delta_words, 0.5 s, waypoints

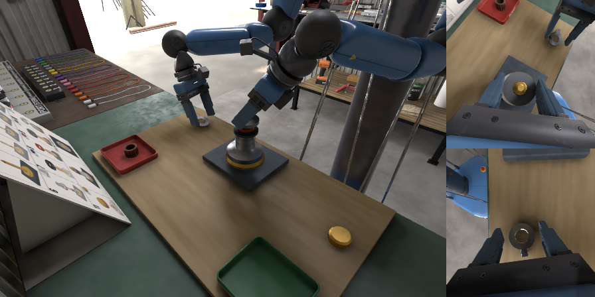R -75 397 704, 29 93 -22, -60 0 -80, 66. L 43 290 515, -51 82 27, 46 0 89, 57. Base. Camera 441, -2 60 80, 100 3 0

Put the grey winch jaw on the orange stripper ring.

R down 6 ccw 1 L down 7 tipaway 0 close 9 B500500500
